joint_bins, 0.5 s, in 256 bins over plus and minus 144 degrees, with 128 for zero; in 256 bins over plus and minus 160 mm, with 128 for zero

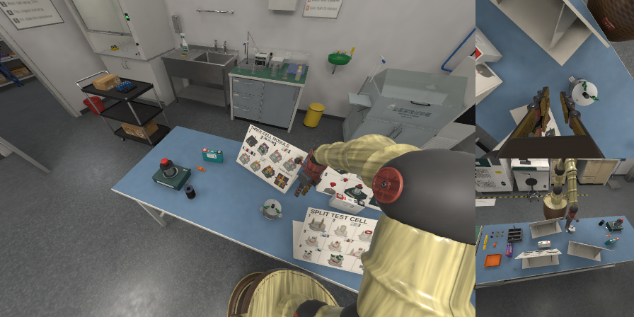R joints 1 2 32 102 1 44 133, 520 -7 205, 0 1 -100, -71 71 0, 24. Torso joints 282. Base. Camera 53 209 922, 65 15 -75, 22 -97 0

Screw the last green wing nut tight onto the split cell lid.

136 136 123 117 128 136 121 54 128 128 128 128
